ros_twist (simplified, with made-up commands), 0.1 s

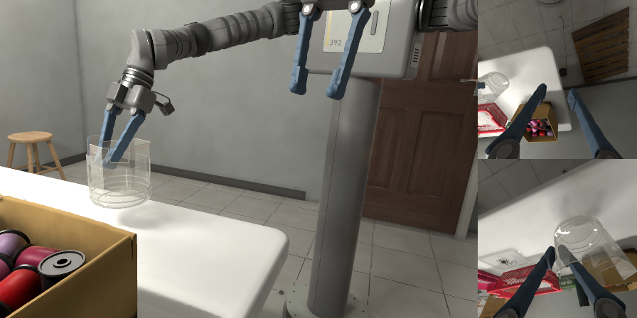R 771 -229 849, 47 2 -88, -5 100 0, 5. L 651 150 1024, 20 -4 -98, 13 99 -2, 48. Camera 1136 369 1052, -78 -57 -27, -60 80 5

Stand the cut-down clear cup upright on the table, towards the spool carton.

right_twist: {linear: {x: -0.007, y: 0.188, z: 0.011}, angular: {x: 0.08, y: 0.00, z: 0.44}}
right_gripper: {position: 0.003}
left_twist: {linear: {x: 0.137, y: -0.132, z: -0.075}, angular: {x: -0.03, y: -0.29, z: -0.19}}
left_gripper: {position: 0.048}
